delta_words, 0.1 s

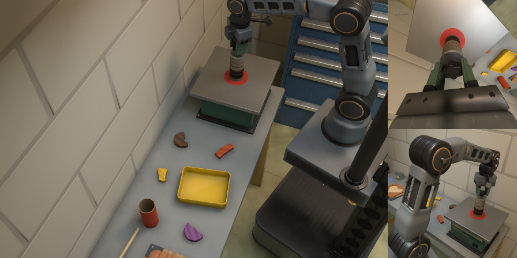R 121 979 1118, 0 100 0, 36 0 -93, 36. Camera 1287, -3 79 61, 100 4 0

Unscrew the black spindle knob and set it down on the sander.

R right 0 ccw 27 close 36
